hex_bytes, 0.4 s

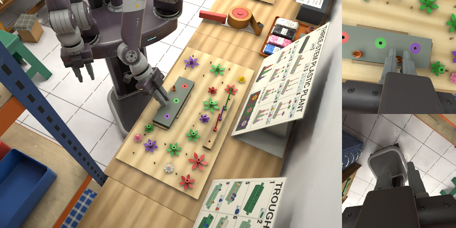R -317 738 587, 4 99 -14, -97 0 -26, 32. L -34 803 525, 49 83 -27, -47 0 -88, 13. Camera 873, -1 87 50, 100 1 0

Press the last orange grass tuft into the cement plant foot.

800800800800800800AA27DC807837800800800FE9
